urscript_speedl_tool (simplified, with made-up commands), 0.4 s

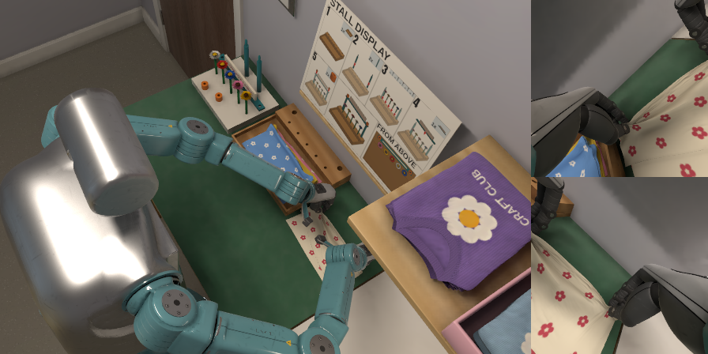R 284 1365 535, 0 100 0, 85 0 53, 0, tips 14 34 123, 21 45 124, 5 44 124. L 181 1368 701, 0 100 0, -85 0 -53, 0, tips 17 -42 123, 22 -55 126, 4 -51 124. Base. Camera 1399, 1 86 51, 100 -2 0

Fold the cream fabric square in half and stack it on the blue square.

right: speedl(in_tool([0.001, 0.011, 0.012, 0.00, 0.00, 0.00]), a=5)
right: rq_move(255)
right: set_thumb([0.000, 0.000, 0.000])
right: set_index([0.000, 0.000, 0.000])
right: set_middle([0.000, 0.000, 0.000])
left: speedl(in_tool([0.000, -0.011, 0.022, 0.00, 0.00, 0.00]), a=5)
left: rq_move(255)
left: set_thumb([0.000, 0.000, 0.000])
left: set_index([0.000, 0.000, 0.000])
left: set_middle([0.000, 0.000, 0.000])
set_base([0.000, 0.000, 0.000])
